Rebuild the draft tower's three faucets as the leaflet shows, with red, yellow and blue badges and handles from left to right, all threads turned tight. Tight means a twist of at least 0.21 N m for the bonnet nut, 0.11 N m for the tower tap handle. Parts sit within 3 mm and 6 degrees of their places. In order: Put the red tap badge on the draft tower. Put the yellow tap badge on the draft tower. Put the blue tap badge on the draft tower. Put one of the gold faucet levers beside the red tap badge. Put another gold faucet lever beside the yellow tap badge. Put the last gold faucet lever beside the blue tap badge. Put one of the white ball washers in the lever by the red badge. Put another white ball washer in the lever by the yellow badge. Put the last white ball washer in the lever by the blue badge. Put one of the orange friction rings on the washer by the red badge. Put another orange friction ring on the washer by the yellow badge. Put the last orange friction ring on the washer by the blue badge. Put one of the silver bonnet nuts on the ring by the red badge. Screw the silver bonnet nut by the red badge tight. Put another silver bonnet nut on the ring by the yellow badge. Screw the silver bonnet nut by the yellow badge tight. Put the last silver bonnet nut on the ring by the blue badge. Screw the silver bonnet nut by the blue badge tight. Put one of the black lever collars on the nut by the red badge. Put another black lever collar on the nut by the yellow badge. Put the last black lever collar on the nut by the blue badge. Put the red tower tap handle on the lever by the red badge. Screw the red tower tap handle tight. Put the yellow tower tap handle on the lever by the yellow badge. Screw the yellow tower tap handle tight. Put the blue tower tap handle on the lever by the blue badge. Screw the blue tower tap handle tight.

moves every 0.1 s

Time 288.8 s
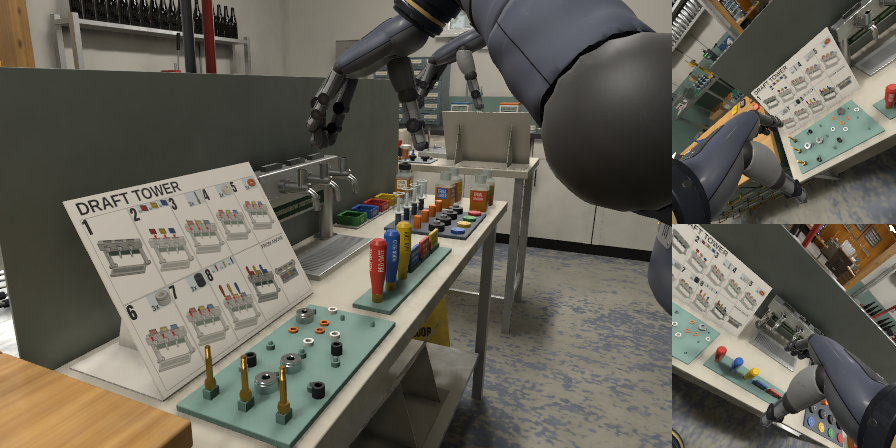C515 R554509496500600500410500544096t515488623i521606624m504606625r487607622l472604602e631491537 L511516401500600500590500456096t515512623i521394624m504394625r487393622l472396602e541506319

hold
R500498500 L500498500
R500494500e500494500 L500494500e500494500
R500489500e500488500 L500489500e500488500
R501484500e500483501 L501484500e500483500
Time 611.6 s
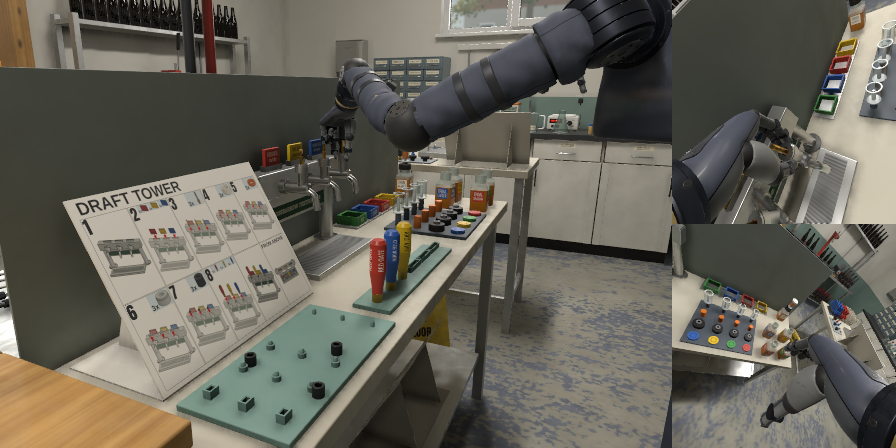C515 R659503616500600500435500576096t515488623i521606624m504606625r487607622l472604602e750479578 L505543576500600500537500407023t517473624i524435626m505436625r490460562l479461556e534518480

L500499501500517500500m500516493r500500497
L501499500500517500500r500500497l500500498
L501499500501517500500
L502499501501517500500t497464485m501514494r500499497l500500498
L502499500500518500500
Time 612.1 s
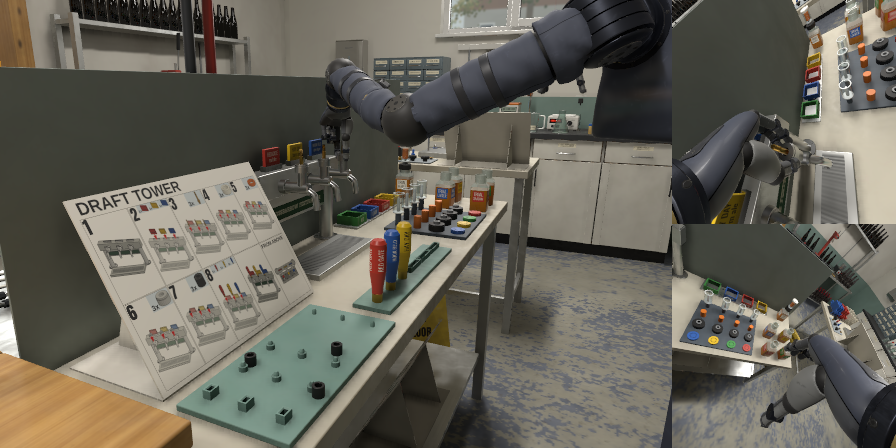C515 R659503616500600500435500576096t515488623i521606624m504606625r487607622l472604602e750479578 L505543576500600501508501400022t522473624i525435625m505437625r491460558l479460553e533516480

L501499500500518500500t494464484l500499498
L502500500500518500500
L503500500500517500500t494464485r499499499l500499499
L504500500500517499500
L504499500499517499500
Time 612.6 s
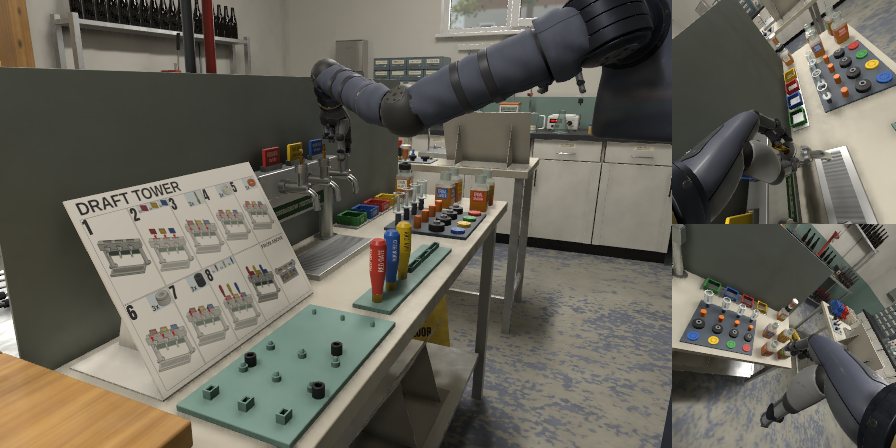C515 R659503616500600500435500576096t515488623i521606624m504606625r487607622l472604602e750479578 L504543576500600501480501402022t521472624i525434626m506438625r490459556l478459551e533512484

L504499500499512500500t492465485i496521493m500513494r500498499l500499500
hold
hold
Lt490465484i497521492
Lt496474491i498516495m501509496
Lt496491498i499506499m500503499
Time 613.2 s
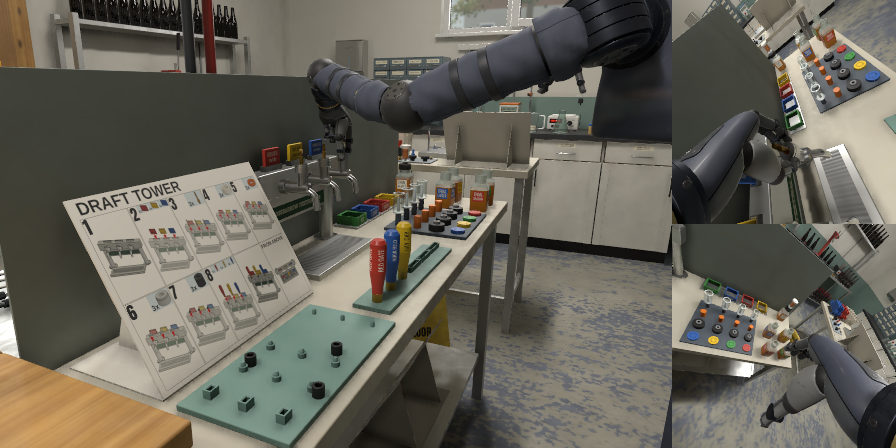C515 R659503616500600500435500576096t515488623i521606624m504606625r487607622l472604602e750479578 L504543576499600501471501404022t522472624i524433626m505438625r490457556l478458551e533510486

Lt500501500i500499500m500499500
Lt499502500i500498500m500497500
Lt500502500i500496500m500496500
Lt500503500i500495500m500497500
Lt497508500i500493500m501490500r500502504l501502503
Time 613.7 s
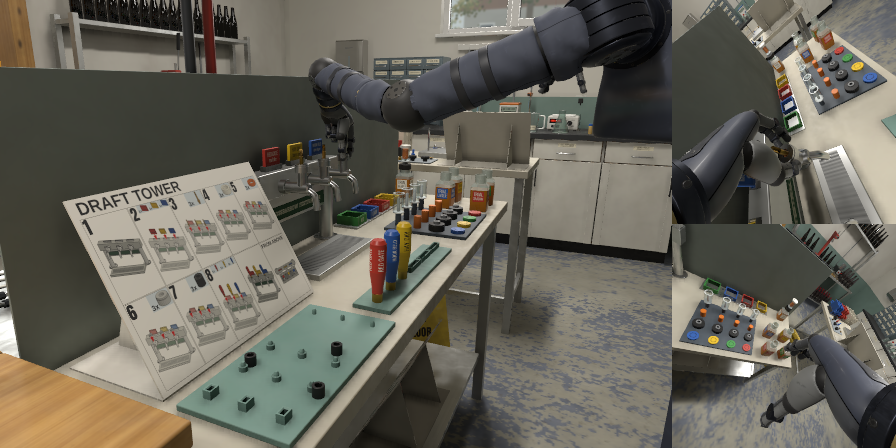C515 R659503616500600500435500576096t515488623i521606624m504606625r487607622l472604602e750479578 L506543576500600501470500405032t522477625i524428626m504433625r490457556l478458551e533510487

R499500500 L499501499t495506499l500501503
Lt495503500m501494500r500502506l500502505
Lt496500500
L500499499m501500500r500500504l500500502
L500492500r500500502l501500502
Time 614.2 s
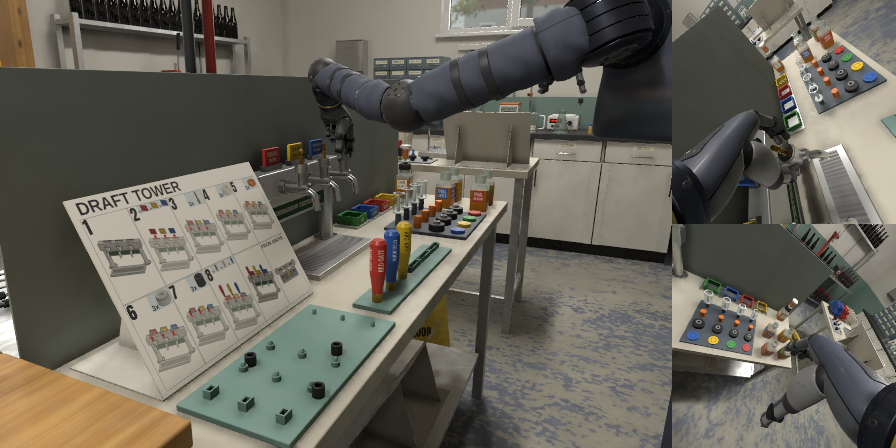C515 R659503616500600500435500576096t515488623i521606624m504606625r487607622l472604602e750479578 L505542576500600500470500405042t516482624i524424626m506425625r490459563l478460557e533510487

L500484500r500500502
L500479500r500500502
L500477500t499496500i500506499m500504500l500500502
L500476500t499495500i500507499m500505500
L500477497t500495500i500506500m500505500
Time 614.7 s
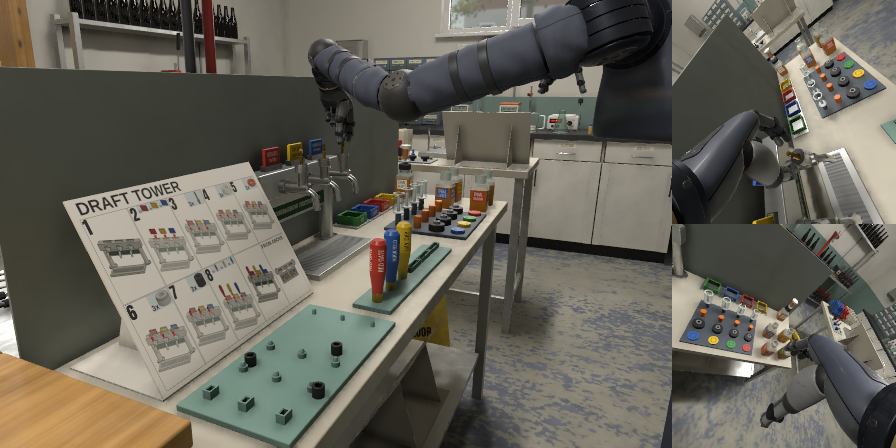C515 R659503616500600500435500576096t515488623i521606624m504606625r487607622l472604602e750479578 L505531576500600500470500405033t515478624i524430625m506429625r490459566l478461559e532505488

L500476486500498500500t500496500i500503500m500504500
L499478473500496500500t500495499
L499488458500493500500t500498500
L498500448500491499500t500495499i500503499m500502499l501500499e489517447
R500499499 L498508444500489499500t500501500i500499500m500500501l501500500
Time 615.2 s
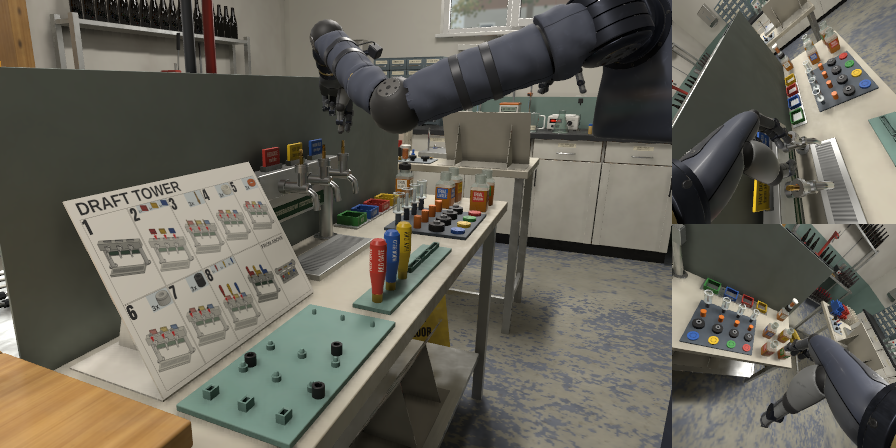C515 R659503616500600500435500576096t515488623i521606624m504606625r487607622l472604602e750479578 L505525557499600501482501402024t515472624i524433625m506433625r490459566l479461559e527509471

L498513445500488499500i500499500m500500501
L499517447499487499500
L499518448499486499500
L499519448500485499500
L498521447500484500500
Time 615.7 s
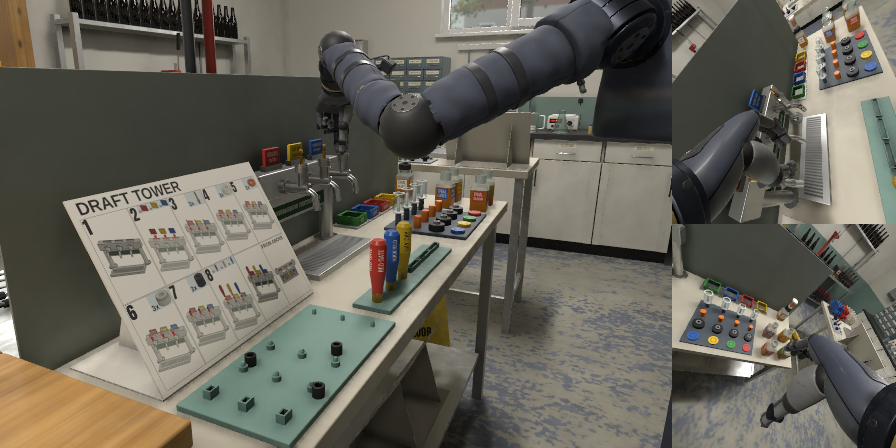C515 R659503616500600500435500576096t515488623i521606624m504606625r487607622l472604602e750479578 L504533531500600501505501400027t515474624i524432625m506432626r490459566l479461559e528515438

L498522447500484500500
L499522449499484499500
L499519456499486499500e513474449
L499517463499488500500e511466455
L499516467500488500500e511464462
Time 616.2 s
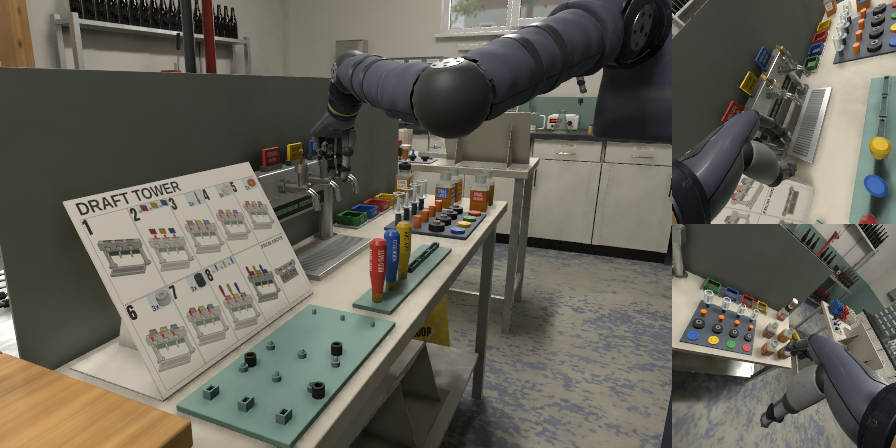C515 R659503616500600500435500576096t515488623i521606624m504606625r487607622l472604602e750479578 L503544506500600500532500405027t515474624i524432625m506432626r490459566l479461559e536505408

L500515470500489500500e513476471
L500514472500491500500e518502479
L500515472499491499500e524523482
L499517467499489499500e530531483
L498521459499486500500e539532480
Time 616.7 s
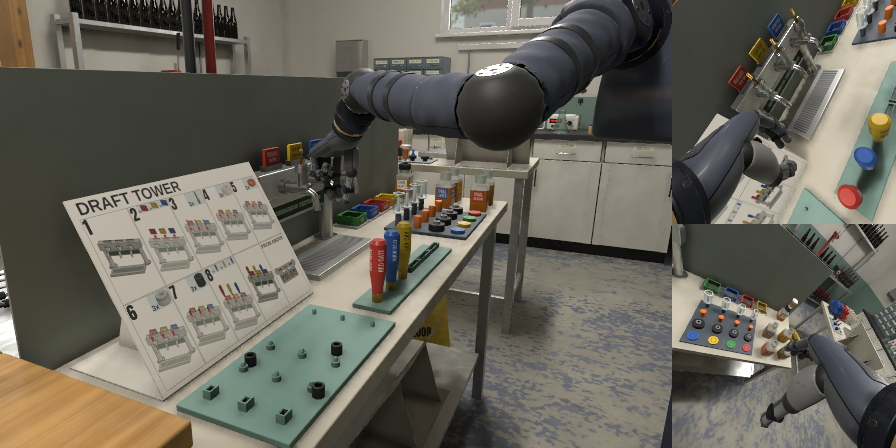C515 R659503616500600500435500576096t515488623i521606624m504606625r487607622l472604602e750479578 L503552488500600501552501414027t515474624i524432625m506432626r490459566l479461559e547507396

L499525452499484500500e545530479
R500500499 L499527448499483500500e547525480
L499527448499484500500
R501500500 L499528451499485500500
L499529452499485500500
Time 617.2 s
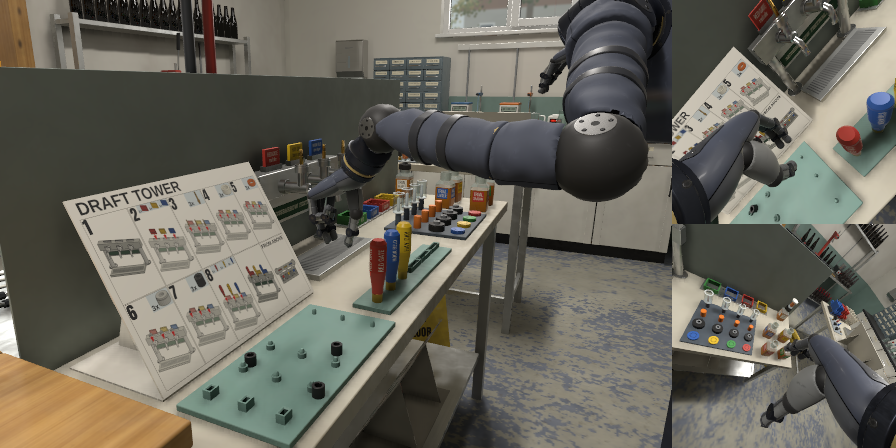C515 R659503616500600500435500576096t515488623i521606624m504606625r487607622l472604602e750479578 L502566461500600501575501433027t515474624i524432625m506432626r490459566l479461559e571520386

L499529452499486500500
L499529452499487500500
L499529452500488500500
L498529454500489500500
L499529458499491500500
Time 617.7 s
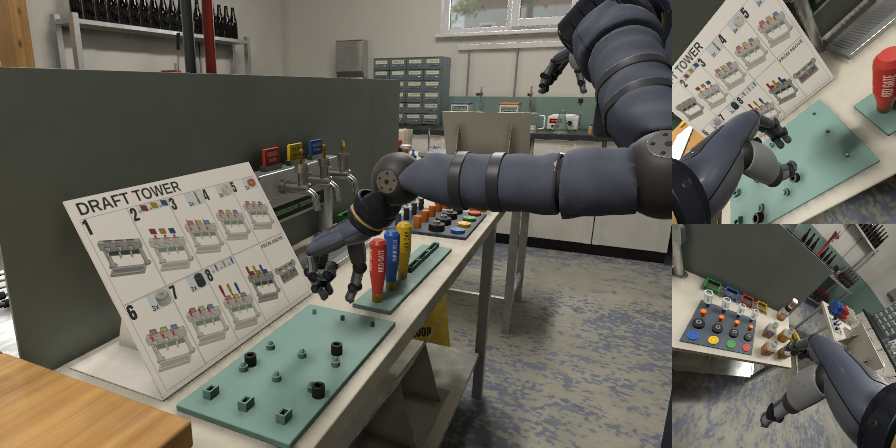C515 R659503616500600500435500576096t515488623i521606624m504606625r487607622l472604602e750479578 L501580438500600501587500450027t515474624i524432625m506432626r490459566l479461559e589524383

L499525466499494500500
L499520477
L499513487500499500500
L500506495
hold
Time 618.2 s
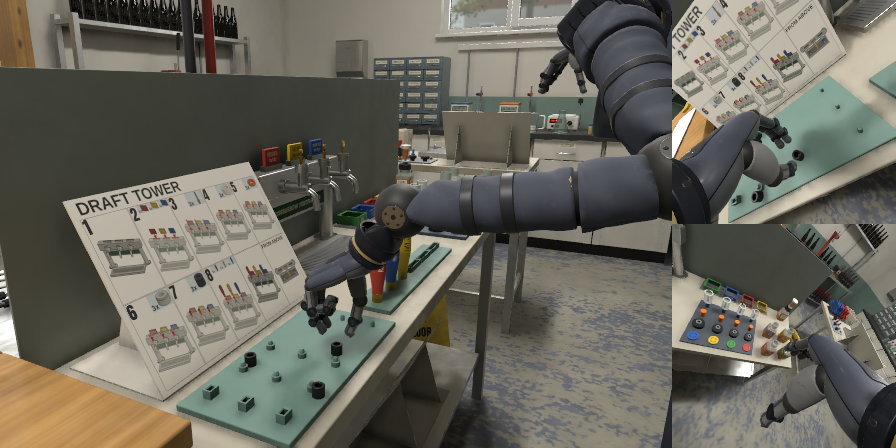C515 R659503616500600500435500576096t515488623i521606624m504606625r487607622l472604602e750479578 L501590427500600500589500455027t515474624i524432625m506432626r490459566l479461559e593525383

hold
L500506501
L500513501
L500515501
L500514501500499501500
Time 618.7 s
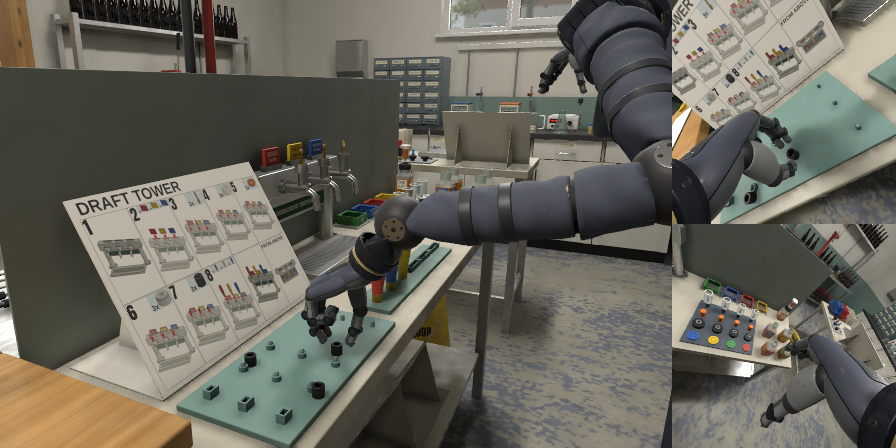C515 R659503616500600500435500576096t515488623i521606624m504606625r487607622l472604602e750479578 L501594428500600500590500455027t515474624i524432625m506432626r490459566l479461559e592526384

L500511501
R500500500 L501508500
hold
L500501500
hold
Lt500496500i500504500m500506499
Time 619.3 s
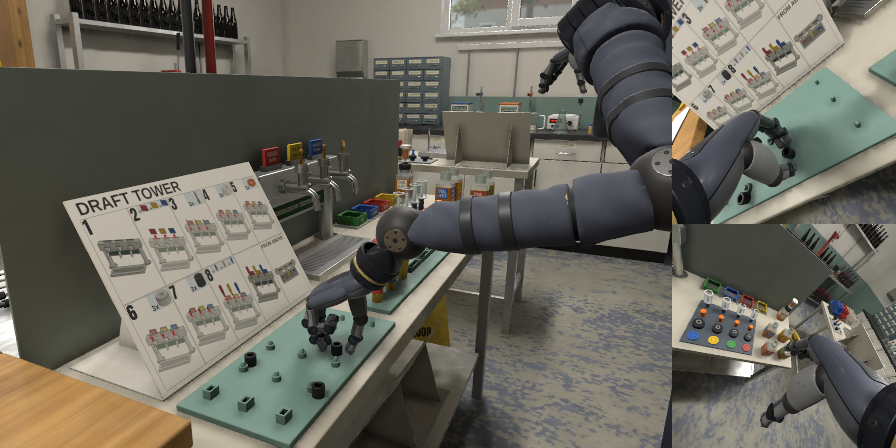C515 R659503616500600500435500576096t515488623i521606624m504606625r487607622l472604602e750479578 L501597428499600500590501456027t515474624i524432625m506433626r490459566l479461559e593528386

hold
Li500504500m500506499
Lt500497500i500504500m500505500
Lt500497500i500504500
Lt500497500i500504500m500504500
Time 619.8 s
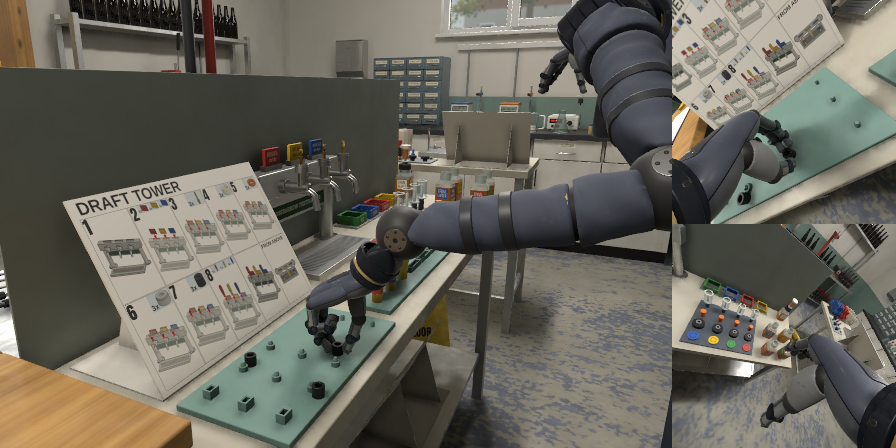C515 R659503616500600500435500576096t515488623i521606624m504606625r487607622l472604602e750479578 L501597428499600500590501456015t515469624i524438625m506441625r490459566l479461559e593528386

Lt500501500i500504500m499500500
Li500504500
Li500504500m500499500
Li500505500
Lt500497500i500501500m501501500
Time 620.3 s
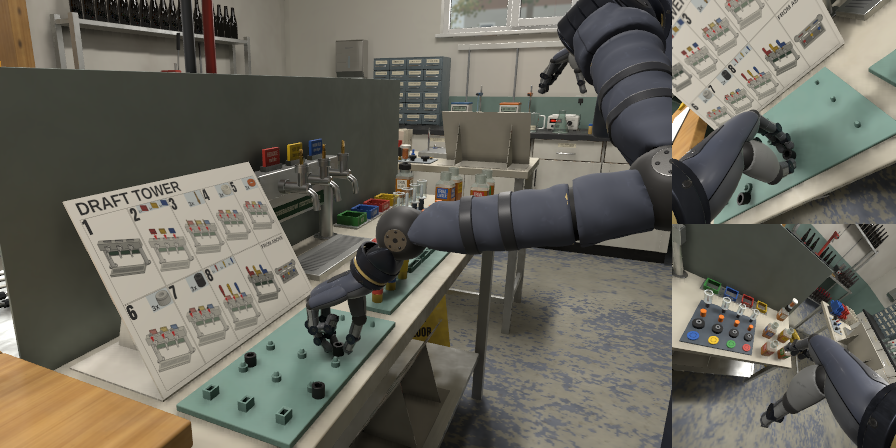C515 R659503616500600500435500576096t515488623i521606624m504606625r487607622l472604602e750479578 L501597428499600500590501456014t515471624i524444626m506441625r490459566l479461559e593528386

Lt500494499i499500499m500502499r500500498l500500498
Lr500500497
Lt501495499i499503499m500503499r500500497l500500497
Lr500500497
Lt501495499l500500498
Lt500494499r500499498l500499498
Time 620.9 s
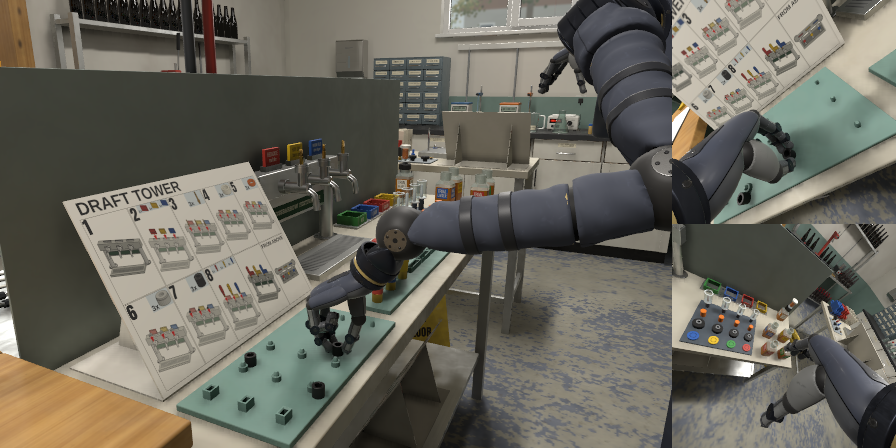C515 R659503616500600500435500576096t515488623i521606624m504606625r487607622l472604602e750479578 L501597428499600500590501456012t515469624i523443625m506442625r490459562l479460556e593528386

L500498500r500499498
L500494500l500499498
L500490500
L500489500
L500488503
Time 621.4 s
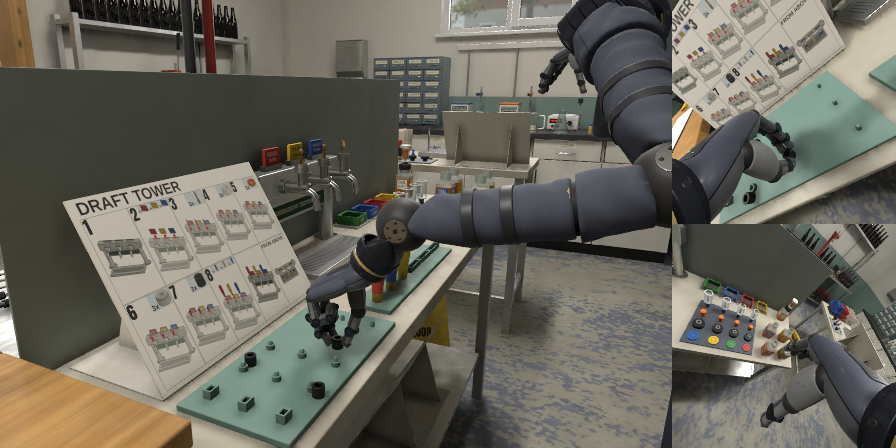C515 R659503616500600500435500576096t515488623i521606624m504606625r487607622l472604602e750479578 L501594428499600500590501456011t515469624i524443625m507442625r490459560l478459553e593527385

L499484507
L497477515
L495471525
L493466534
L492463539
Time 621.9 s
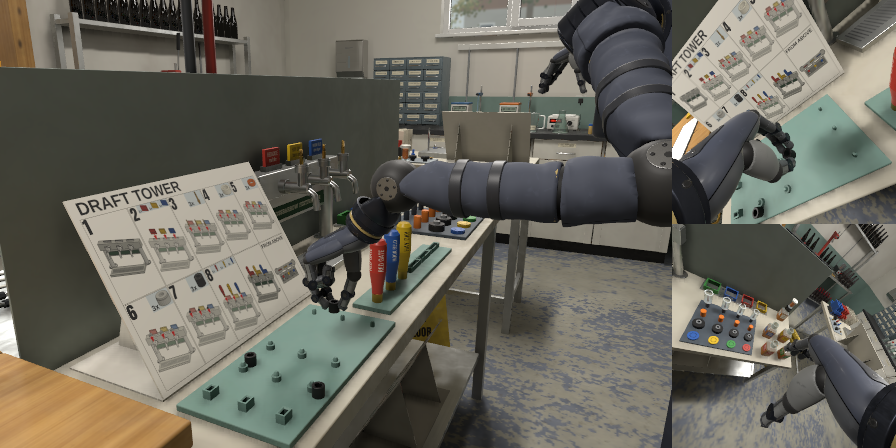C515 R659503616500600500435500576096t515488623i521606624m504606625r487607622l472604602e750479578 L499583436499600500590501456011t515469624i524443625m507442625r490459560l478459553e589527385

L492463541t501494498i500504499m500503499r500499499
L492464542t501493498
L492465543t501492498m499504499r499499498l500500499e461494510
L492465543500501499500i499505498m499504498r499499498l500499498
L491466543
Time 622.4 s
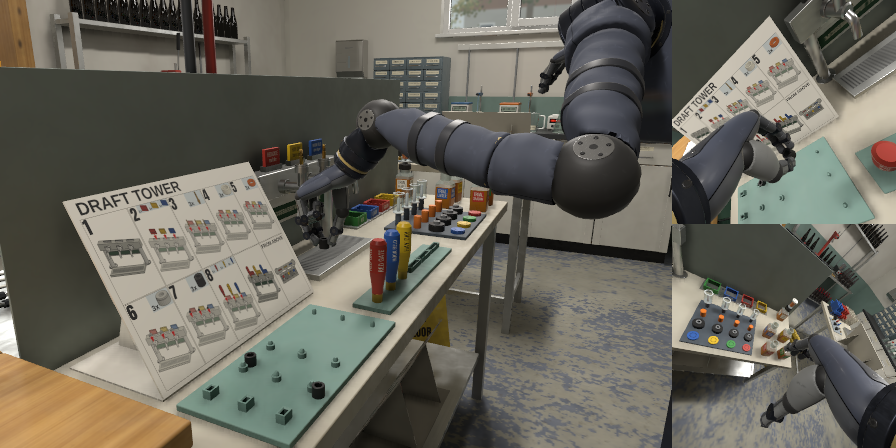C515 R659503616500600500435500576096t515488623i521606624m504606625r487607622l472604602e750479578 L495562460500600500590500456010t515468624i524443625m506442625r490457558l478459552e570525391

L491467545t501493498i499504498r500500499
L491468546i499503499m500503499
L492468546
L492470544t501492498i499504499
L492472541e462475526
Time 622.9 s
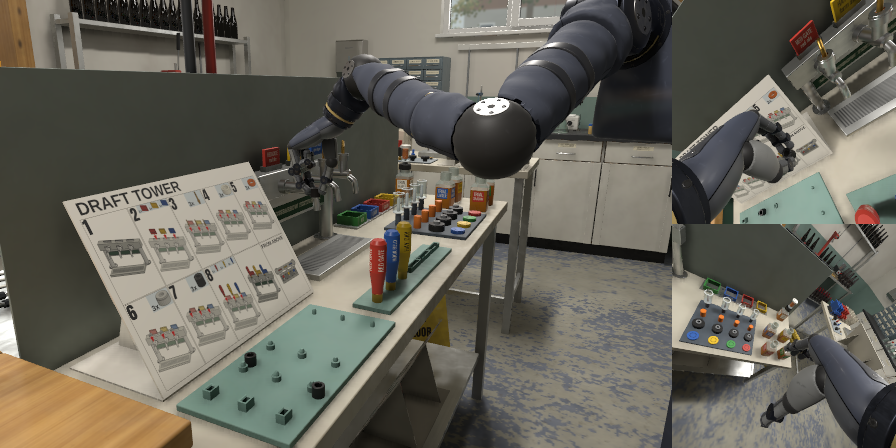C515 R659503616500600500435500576096t515488623i521606624m504606625r487607622l472604602e750479578 L491546482500600499590500456011t515468624i524443625m506442625r490457557l478458551e545515402

L492475539r500500499e469485530
L492476540e475504541
L492476544
L491476548
L490477551
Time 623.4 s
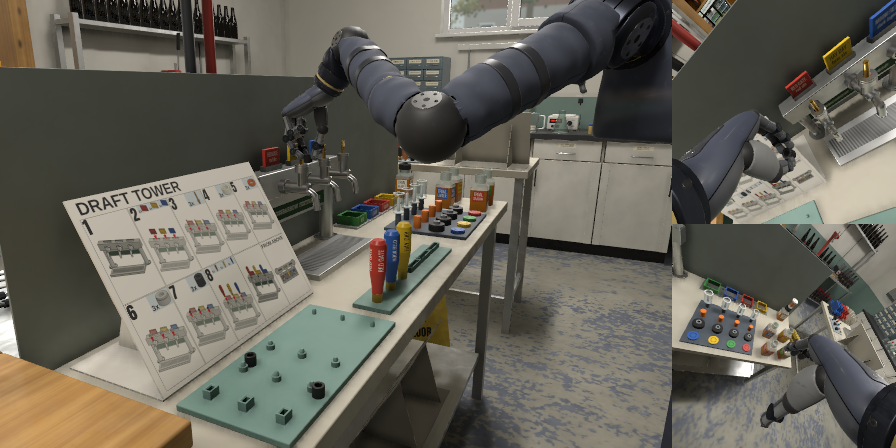C515 R659503616500600500435500576096t515488623i521606624m504606625r487607622l472604602e750479578 L486532507501600499590499456011t515468624i524443625m506442625r490457556l478458551e532515426

L491482550
L492488546
L494494535
L496499524
R500499499 L498501512
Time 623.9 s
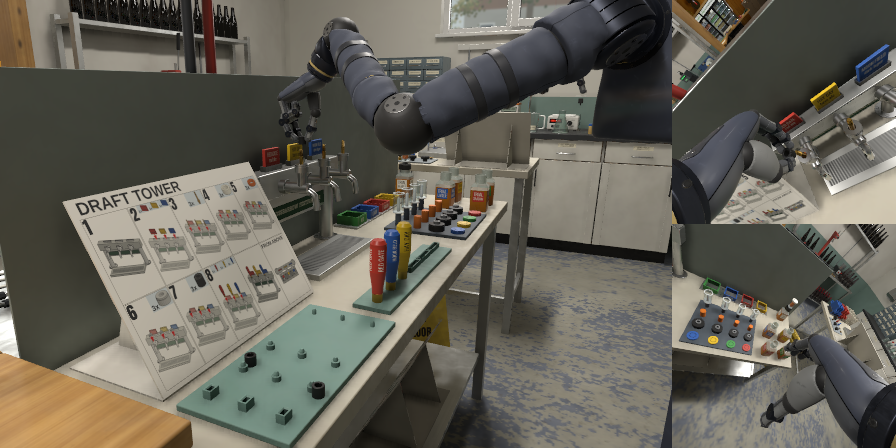C515 R659503616500600500435500576096t515488623i521606624m504606625r487607622l472604602e750479578 L482527528500600499590499455011t515468624i524443625m506442625r490457556l478458551e527515450

hold
L500499500501500501500
hold
L500500500
L499503499
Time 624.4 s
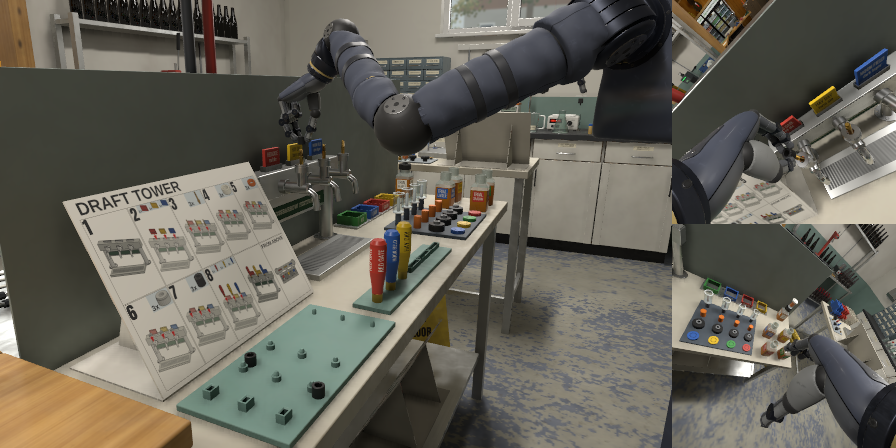C515 R659503616500600500435500576096t515488623i521606624m504606625r487607622l472604602e750479578 L482527529500600500590500455011t515468624i524443625m506442625r490457556l478458551e527516450

L498507499501500501500
L499508499
L500507499
L500508499
L500511500
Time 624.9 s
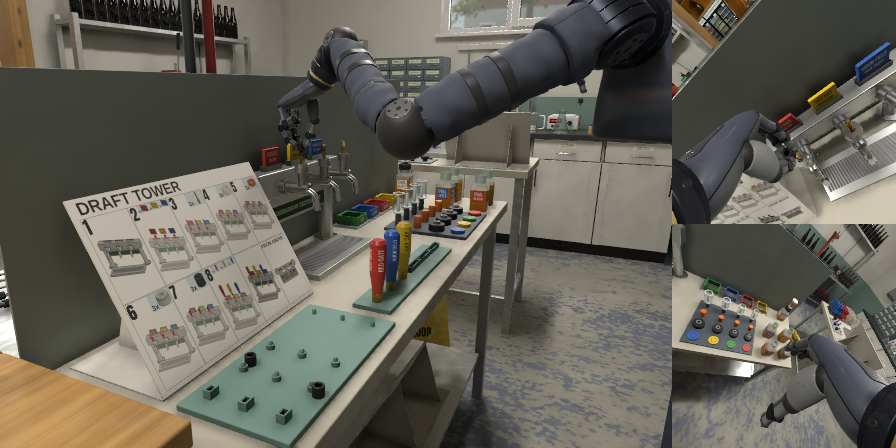C515 R659503616500600500435500576096t515488623i521606624m504606625r487607622l472604602e750479578 L481530529499600501589502455011t515468624i524443625m506442625r490457556l478458551e528517449

L500514500
L500515500
L500512500
L500508500t500494499m500503499
L500504500t500498500i500502500m500501500
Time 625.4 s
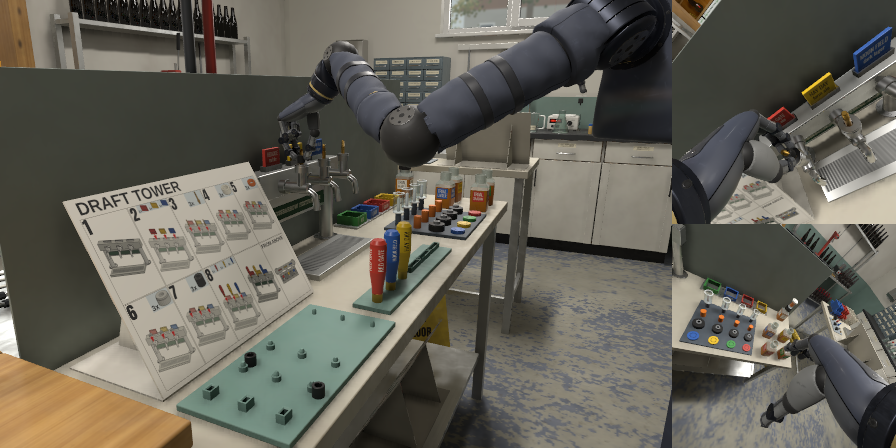C515 R659503616500600500435500576096t515488623i521606624m504606625r487607622l472604602e750479578 L481537529499600501590502455011t515469624i524443625m506442625r490457556l478458551e530520447

Lt500501500i500499500m500499500
Lt500502500i500498500m500498500
Lt500503500i500496500m500497500
Lt500504500i500495500m500496500
Li500491500m500492500r500501504l500500502
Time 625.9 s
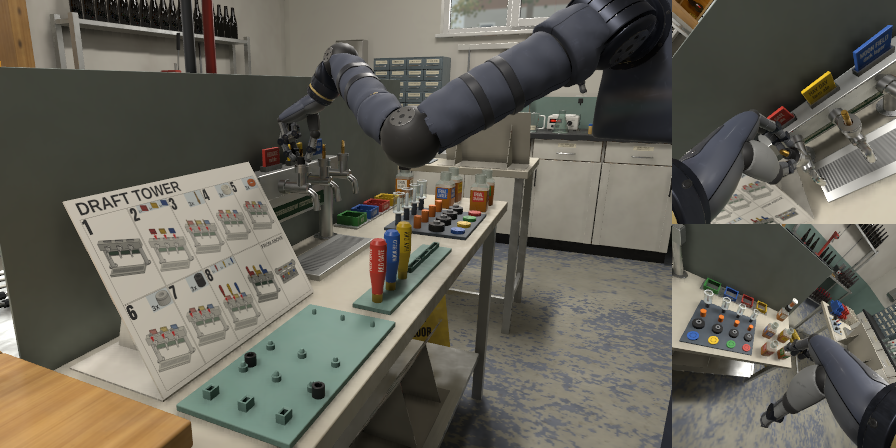C515 R659503616500600500435500576096t515488623i521606624m504606625r487607622l472604602e750479578 L481537529499600501590502455018t515472625i524439626m506439626r490457556l478458551e530520447

Lt500501500m500494500l501502505
Lr500503504l500501503
Lr500501505l501502504
Li499500500r500501505l501501504
Lr500499503
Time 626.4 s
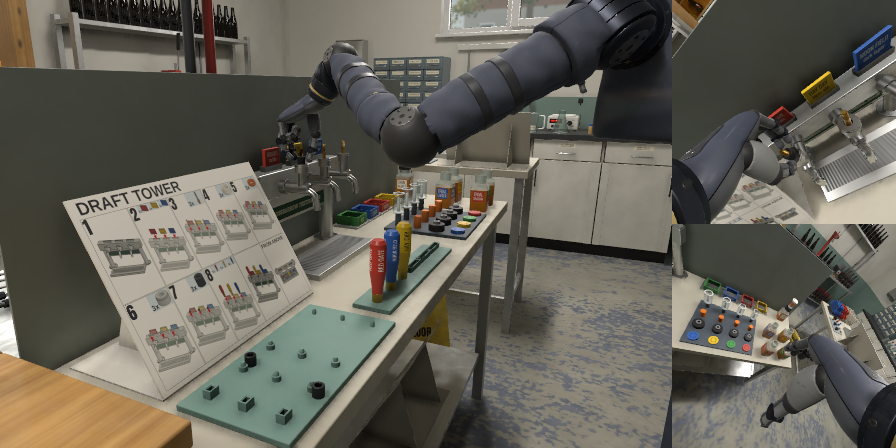C515 R659503616500600500435500576096t515488623i521606624m504606625r487607622l472604602e750479578 L481537529499600501589502455026t515474625i524432626m506433626r490460564l479461557e530520447

Lr500500502l500500502
hold
hold
L500492500
L500485499t500501500m500499500
L500481496
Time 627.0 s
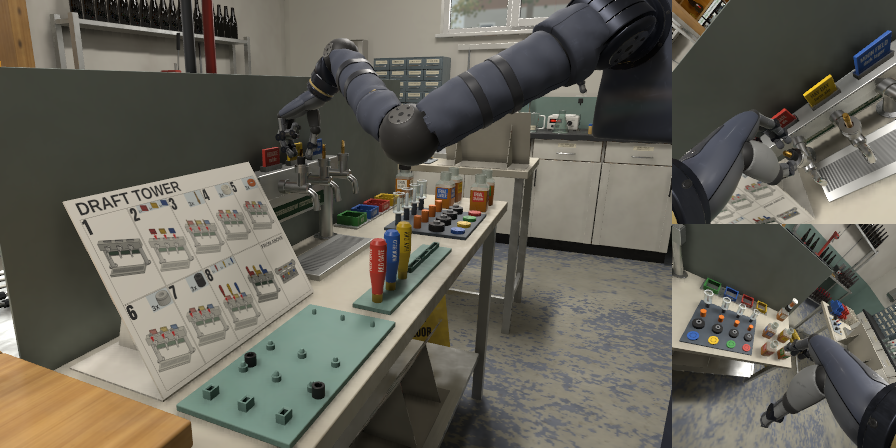C515 R659503616500600500435500576096t515488623i521606624m504606625r487607622l472604602e750479578 L481534529499600501589502455026t515474625i523433626m506433626r490460566l478461559e529519448

L499483490
L497490476
L496499462500501500500
L494508453500503500500
L494513449500503500500
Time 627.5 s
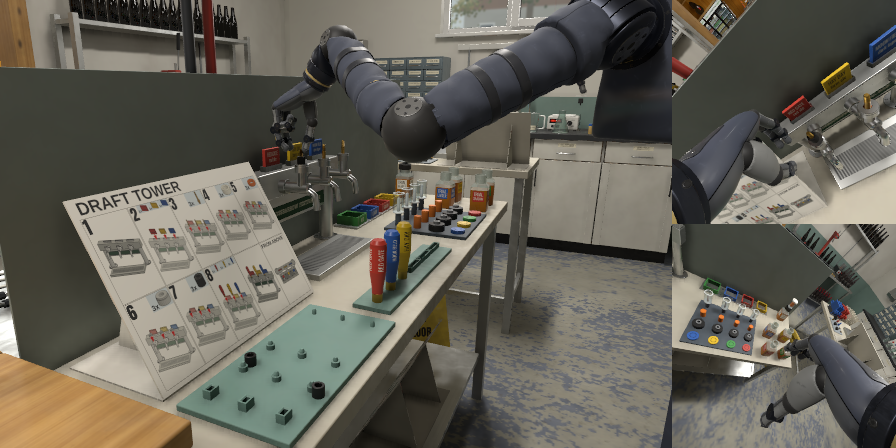C515 R659503616500600500435500576096t515488623i521606624m504606625r487607622l472604602e750479578 L480531514498600501589502454027t515475625i523433626m506432626r490460566l478461559e530516434

L494517449500503499500
L494519450499504499500
L495520452499504500500
L495520455500504500500e520488458
L495523455500504500500e525505469
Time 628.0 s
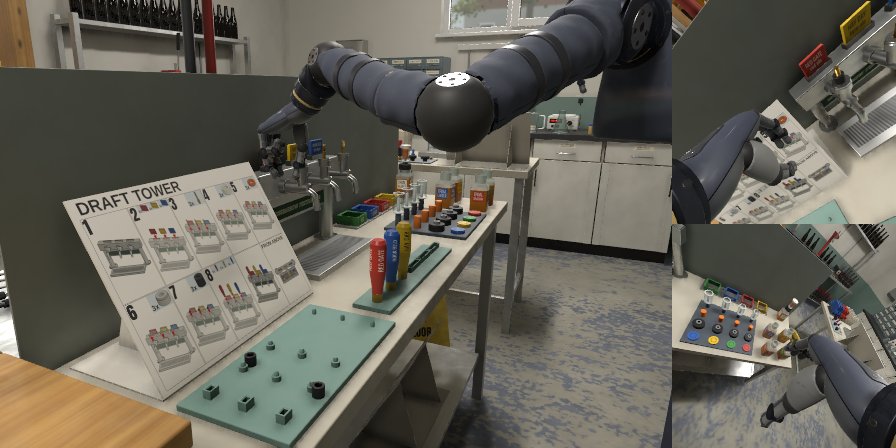C515 R659503616500600500435500576096t515488623i521606624m504606625r487607622l472604602e750479578 L477541488499600501585502448027t515475625i523433626m506432626r490460566l478461559e538509407

L494526453499504499500e528515476
L495528452499504499500
L494527453499505500500
L495528453499505500500
L495528454500504500500
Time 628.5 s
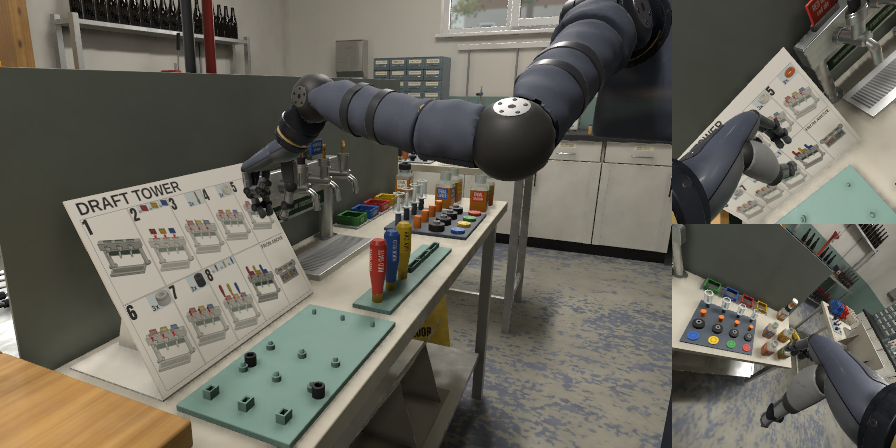C515 R659503616500600500435500576096t515488623i521606624m504606625r487607622l472604602e750479578 L473555463499600501580501440027t515475625i523433626m506432626r490460566l478461559e553517397

L495529455500504500500
L494530455499504500500
L494530456499504500500
L495531457499504500500
L495532457499504500500
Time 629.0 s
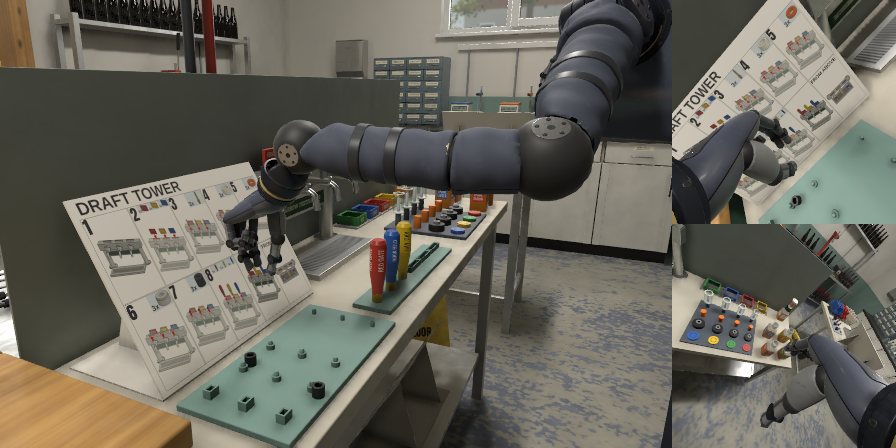C515 R659503616500600500435500576096t515488623i521606624m504606625r487607622l472604602e750479578 L471571439499600500576501435027t515475625i523433626m506432626r490460566l478461559e561522393

L495532458500503500500
L495531462500503500500
L497530467
L498524476499501500500
L498518485
